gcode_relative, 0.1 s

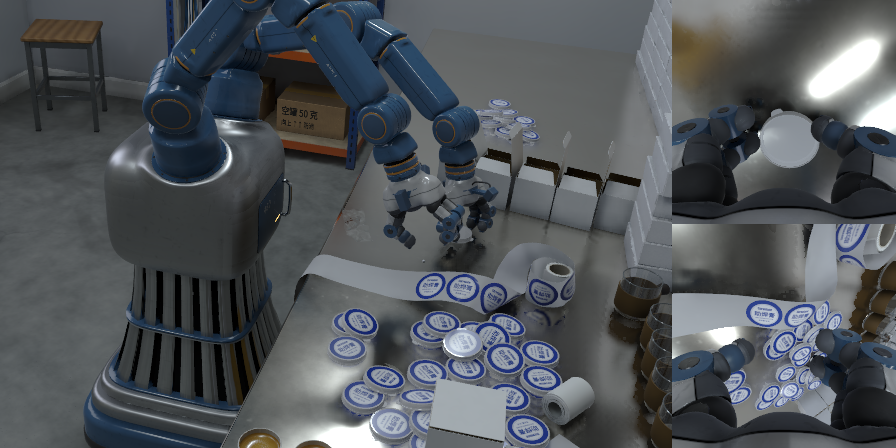R 562 -337 132, 46 -10 -88, 86 -18 47, 53, tips 0 -38 110, 15 37 111, -15 37 111. L 621 -91 22, 24 -10 -97, -57 -82 -5, 48, tips 0 36 108, 15 -35 110, -15 -35 110. Camera 639 -1519 803, -17 85 -49, 97 23 6

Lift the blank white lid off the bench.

T1 G91 G1 X0.0 Y0.0 Z0.0 A0.0 B0.0 C0.0 S52.5
T2 G91 G1 X-0.5 Y0.0 Z-0.2 A0.0 B0.0 C0.0 S48.0
